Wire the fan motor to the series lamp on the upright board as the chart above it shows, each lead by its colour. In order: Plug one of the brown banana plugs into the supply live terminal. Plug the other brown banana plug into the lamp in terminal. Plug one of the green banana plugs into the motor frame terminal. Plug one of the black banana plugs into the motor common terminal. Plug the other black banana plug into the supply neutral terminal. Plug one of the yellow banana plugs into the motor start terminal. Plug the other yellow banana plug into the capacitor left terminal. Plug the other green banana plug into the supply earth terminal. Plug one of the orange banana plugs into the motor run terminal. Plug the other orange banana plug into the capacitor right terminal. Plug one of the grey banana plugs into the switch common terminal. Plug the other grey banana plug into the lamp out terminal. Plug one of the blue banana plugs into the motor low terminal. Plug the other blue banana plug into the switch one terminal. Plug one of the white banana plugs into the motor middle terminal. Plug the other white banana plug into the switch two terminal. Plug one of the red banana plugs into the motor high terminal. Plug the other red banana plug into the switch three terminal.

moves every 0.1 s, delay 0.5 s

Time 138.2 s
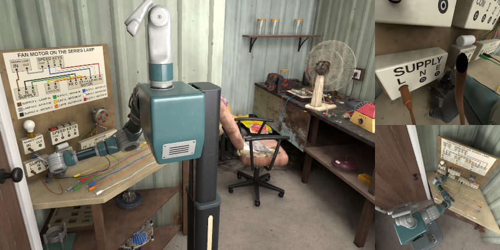C521 R328681541451587507498491600014t517526606i517568608m506544575r490540566l478539559e430626537

Rt499503500i500495500
Rt499503500i500495500
Rt499500500i500499499
Rt500503498i501496497m500500498r500500499l501500499
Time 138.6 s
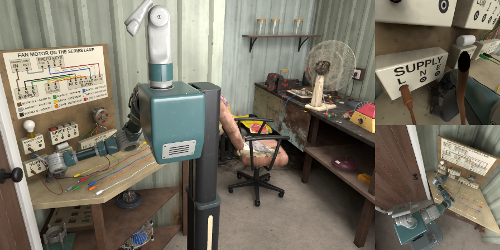C521 R328681541451587507498491600007t518531606i518561608m506544575r490540566l478539559e430626537

Rt501508496i502492495m500500497r500500497l501500497
Rt501511495i502490494m500500497
Rt501507497i501492496m500500497r500500497
Rt501505498i501493497m500500497r500500497l501501498
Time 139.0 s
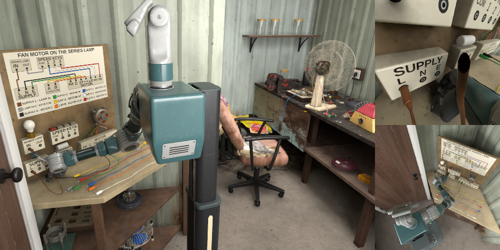C521 R328681541451587507498491600003t518533606i518557609m506544575r490540566l478539559e430626537

Rt501504499i501494498m500500497l501501498
Rm500500497r500500497l501501498
Rm500500497r500501497l500500498
Rm500500497l500500498
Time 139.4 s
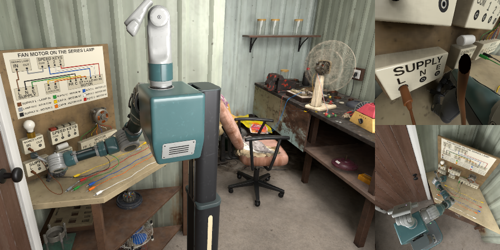C521 R328681541451587507498491600001t517534605i519556607m506544572r490540563l479539557e430626537

Rm500500497r500501497l500500498
R505498498
R516493493t501503498m500501498r500501498l500501499
R523488489498502501500i501495497m500501498l500501499
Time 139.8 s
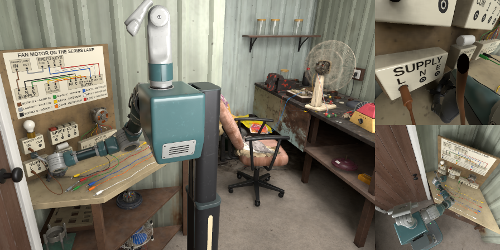C521 R328681541451587507498491600001t518534606i519556608m506544568r490540560l479540554e431626537

R518484488490508503500r500501499e509500506
R508484489483514505500t501504498i501494496r500501499l500501499
R501488490479516505500t501505498i501493496
R498492491478516506500t500503498i500495497r500501499
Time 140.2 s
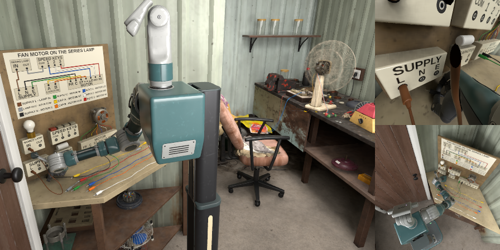C521 R329681541451587507498491600001t518534606i519556609m507544565r490541557l479540552e431626538

R497492493479517506500t500504498i500494497
R497492494479517506500r500501500
R497492494479516506500
R496492495479516506500e498505490
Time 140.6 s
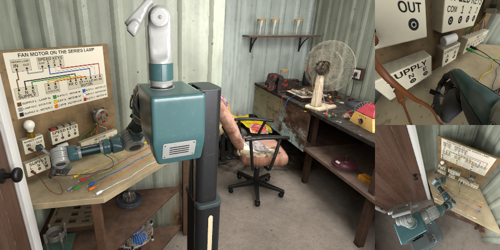C521 R335675536447585499512508599001t518534606i519556608m507545563r490542556l478542551e436627540

R495492495481515505500l501500501
R495492495484513505500m500500501
R494492495488509504500
R494492496492506502500
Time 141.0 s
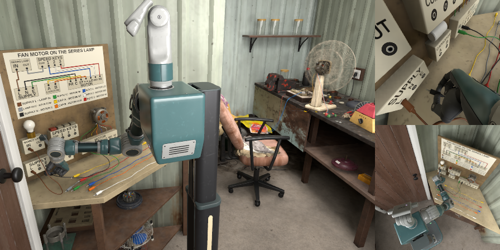C521 R333672532438577487533541585001t517534606i518556608m507545563r490543556l478542551e436631534

R496494498496503501500
hold
hold
hold
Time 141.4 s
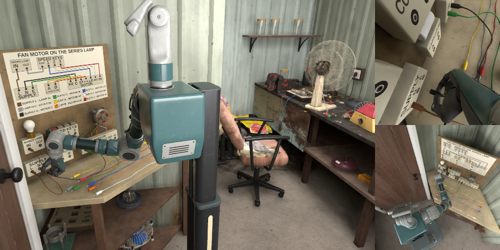C521 R330668530429568481545564562001t517534606i518556609m507545563r490543556l478542551e434633529

hold
R498500502502498503500
R496500504504496505500
R496499504
R497499503
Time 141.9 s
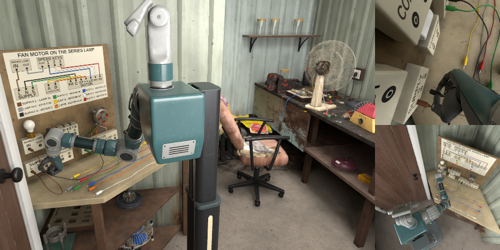C521 R329666529428566480546568557001t517534606i518556609m507545564r490543556l479542551e433634527

R498499502
R499499502
hold
R500499500
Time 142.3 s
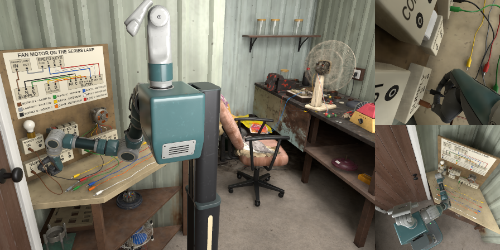C521 R327667531426564479541568561001t517534606i518556609m507545564r490543556l479542551e433634528

hold
hold
R499499501t501507497i501492496r500499501
R498499501t502512494i503487492m500500501l500499501
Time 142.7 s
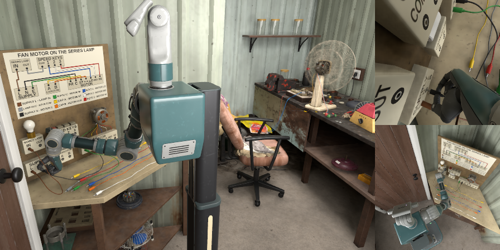C521 R326667531426564479541568561001t517534606i518556609m507545564r490543556l479542551e433633528

R497498502t503519489i504481487
R496498503t504524485i505477482
R495497503t504526482i506475479m500500499r499500499l500500499
R494496502t505526482
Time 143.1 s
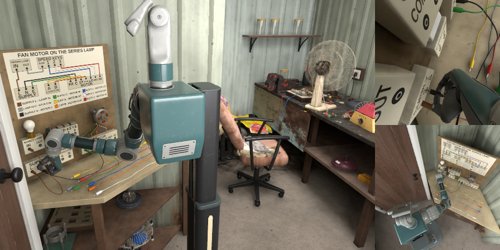C521 R326667531426564479541568561001t517534606i518556609m507545564r490543556l479542551e433633528

R493496503r500501499l500501499
R492496504
R491495505
R491495504
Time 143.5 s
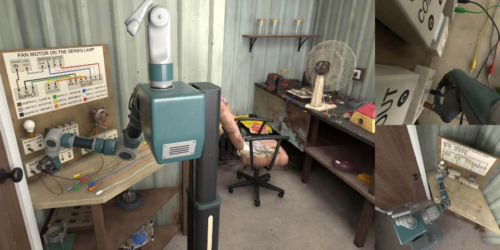C521 R324667532426564479541568561000t516535606i519556609m507545564r490542557l478541552e431633528

hold
hold
R496496502
R500497500t505518489i505480485m500500502r500499502l500499501
